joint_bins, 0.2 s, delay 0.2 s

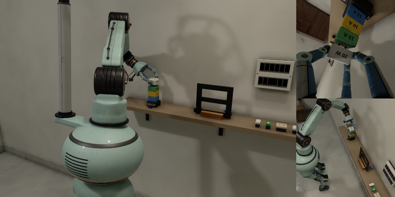R joints -31 41 84 -53 83 53, 515 97 162, 13 -81 -57, 99 10 9, 40, tips 0 -50 146, 12 12 147, -12 12 148. Torso joints 291. Base. Camera -827 -667 533, 82 49 -30, 51 -86 -1

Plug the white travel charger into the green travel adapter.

128 129 128 128 127 129 45 128 123 132 129 126 128 127 126 127 128 128 128 128
